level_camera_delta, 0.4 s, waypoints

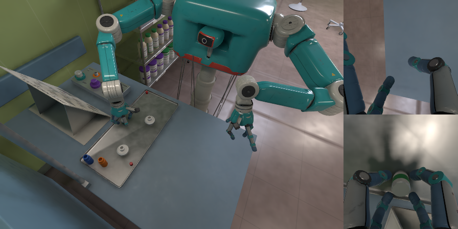R -219 688 465, 0 100 -1, -85 0 -52, 43, tips 0 -28 123, 28 0 123, 0 28 123, -28 0 123. L 297 585 328, 12 92 -37, -97 4 -23, 36, tips 0 25 124, 96 0 108, 0 -24 123, -96 0 108. Base. Camera 1578, 3 81 59, 100 -3 0

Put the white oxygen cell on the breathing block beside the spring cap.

R500500500500500500486t500507500i494500500m500492500r508500500 L500500500500500500501i499500500m500499500 B500500500
